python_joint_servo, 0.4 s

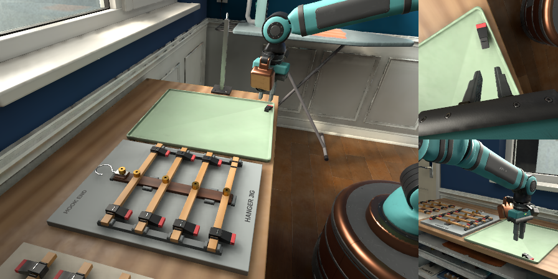R joints 13 0 110 0 69 -83, 628 -132 80, 0 1 -100, -94 34 0, 25. Base. Camera 738 764 467, 7 -83 -55, -99 -12 4
arm.servo_j([0.232, 0.008, 1.918, 0.009, 1.212, -1.454])
arm.gripper.move(0.025)
base.move(0.000, 0.000, 0.000)

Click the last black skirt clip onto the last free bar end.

arm.servo_j([0.310, 0.008, 1.950, -0.001, 1.184, -1.504])
